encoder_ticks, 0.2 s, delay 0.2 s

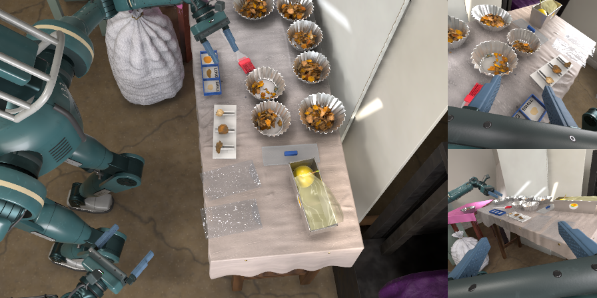R joints -38 51 29 128 -44 50 -82, 340 -237 150, 46 89 -7, 89 -46 7, 110. L joints -2 61 18 99 -78 68 -41, 474 404 126, 59 -58 -56, -66 -75 7, 67. Torso joints 245. Base. Camera 620 -572 1471, -6 43 -90, 99 17 1
1619,2632,2375,3501,1551,2613,1117,110,2025,2748,2257,3179,1157,2819,1585,67,245,0,0,2048

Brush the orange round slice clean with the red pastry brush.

1619,2632,2374,3501,1551,2613,1117,110,2368,2757,1920,2925,1081,2941,1431,57,245,0,0,2048
